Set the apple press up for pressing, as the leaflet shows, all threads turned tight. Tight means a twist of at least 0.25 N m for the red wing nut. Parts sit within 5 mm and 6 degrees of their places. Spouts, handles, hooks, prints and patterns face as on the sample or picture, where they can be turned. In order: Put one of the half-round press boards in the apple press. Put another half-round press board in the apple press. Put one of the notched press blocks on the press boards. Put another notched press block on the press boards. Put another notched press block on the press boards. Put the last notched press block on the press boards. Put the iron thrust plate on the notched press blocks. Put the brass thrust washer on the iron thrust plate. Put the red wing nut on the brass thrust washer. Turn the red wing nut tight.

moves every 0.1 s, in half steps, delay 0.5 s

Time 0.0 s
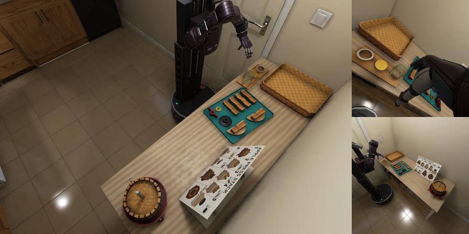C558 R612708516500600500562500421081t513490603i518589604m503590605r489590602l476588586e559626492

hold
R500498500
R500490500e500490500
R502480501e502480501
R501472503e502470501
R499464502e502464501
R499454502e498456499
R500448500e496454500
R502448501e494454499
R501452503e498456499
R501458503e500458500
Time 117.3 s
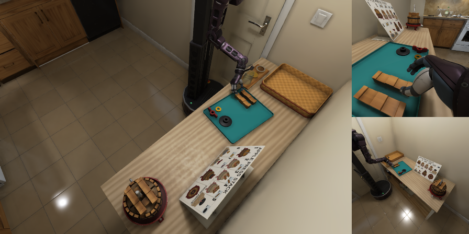C558 R602745461533580450416500445040t513513604i520566606m505566605r492533555l483533550e559686535

R501524501
hold
hold
hold
hold
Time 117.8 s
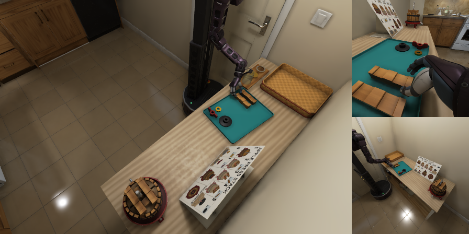C558 R602754461533580449416500446040t513513604i520566606m505566605r492533555l483533550e563686532

Rt500512500i500487500m500488500
hold
Rt500512500i499492500m500489500
Rt500501499i499496499m500499499
Rt501513496i498492497m499495497r500501499l500500499
Rt502524492i498486496m499490495r500500498l500500498
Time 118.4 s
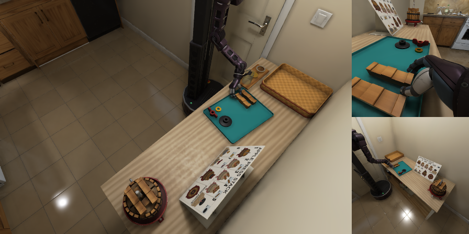C558 R602756461533580449416500446040t513513604i520565606m505565605r492533555l483533550e564686532

Rt503532488i498484494m499487494r500500497
Rt503530489l500500498
R501500501i498483495m500487495r500500498l500500498
Rr500500498
Rr500500498l500500498
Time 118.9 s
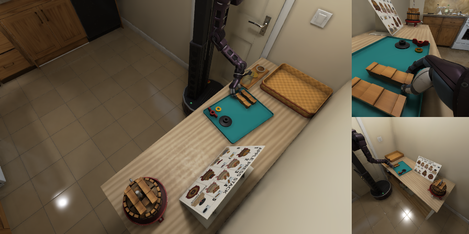C558 R602756461533580449416501446026t513518604i520556606m505557605r492534555l482533549e564686532

hold
Ri498483494m499486494r500500498l500501498
R500496500
R500482500
R501462501r499501499l500501499
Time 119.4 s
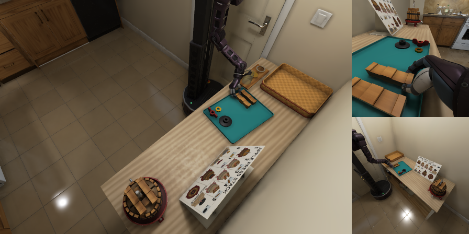C558 R602756461533580449416501446024t512520604i520556606m506557605r492533551l482533546e564686532

R501434501499494501500e465496517
R504410498499484501500e447494516
R505386491499468499500t505530489r500501499l500500499e415488489
R511372485499450499500e394480459
R522370482499436499500e399472445
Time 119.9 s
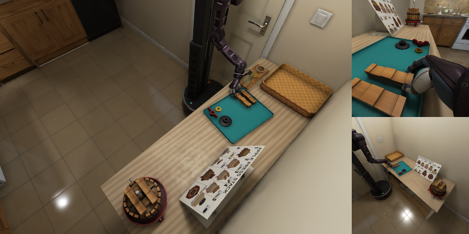C558 R602754461533580450416501446024t512520604i521556606m506557605r492533549l482534544e562686533

R532374475497430497500e411464423
R543380469498428496500e421452391
R548386466498426496500e432436364
R555390461498426496500e449416349
R562394456500428497500t505530489m499487495r500501499e470398341
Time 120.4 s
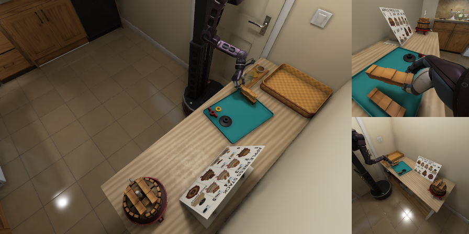C558 R604726459545580460434500425024t512520604i521556606m506557605r492535548l482535543e541682529

R570392450500432497500e495382343
R574392449500436497500
R570406450503438497500
R559426454503438497500
R544452459501444496500
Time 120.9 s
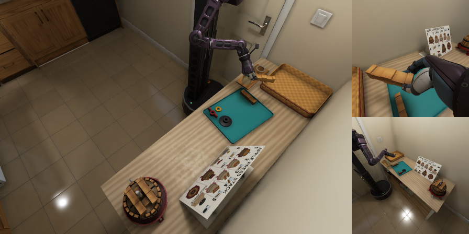C558 R616697452562578496494500400024t512520604i521556606m506557605r492535548l482535543e526664494

R527480468500456494500
R513504482500470497500
R507516493500480497500
R504514501t506530488i496483494
R501506501499496499500
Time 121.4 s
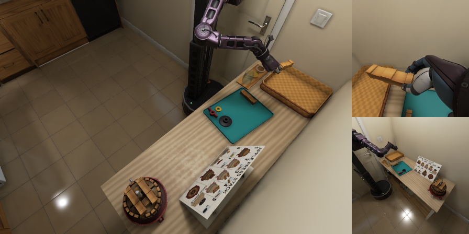C558 R633675442554577533550502414024t512520604i521556606m506557605r492536547l482535543e534637467

hold
hold
hold
Rt502530489 B500499500
B499497500
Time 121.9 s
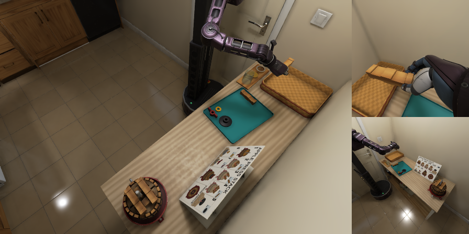C558 R636676439548576544567501426024t513520604i520556606m506556605r492536547l482535543e538639465

B498494500
B498490500
R499498501t501530489 B497487500
B496483500
B495480500
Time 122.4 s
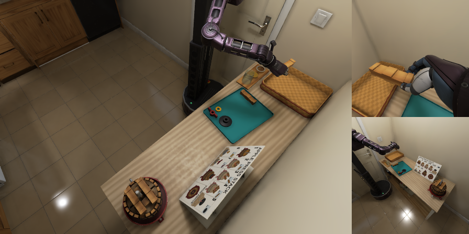C558 R636676439548576544568500426024t515520604i519557606m505556605r492536547l482535543e538639465

B494477500
B494474500
B493471500
B492467500
B491465500
